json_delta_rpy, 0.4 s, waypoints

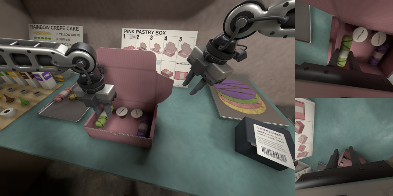R 461 -72 161, 17 25 -95, -76 -59 -29, 32. L 361 223 72, 0 0 -100, 0 -100 0, 29. Base. Camera 123 15 389, 74 14 -66, 18 -98 0

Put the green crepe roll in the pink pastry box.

{"right": {"position": {"x": -0.8, "y": 0.1, "z": -0.3}}, "left": {"position": {"x": 0.0, "y": 0.0, "z": -44.0}, "rotation": {"roll": 0.0, "pitch": -0.1, "yaw": 0.0}, "grip": 0.25}}
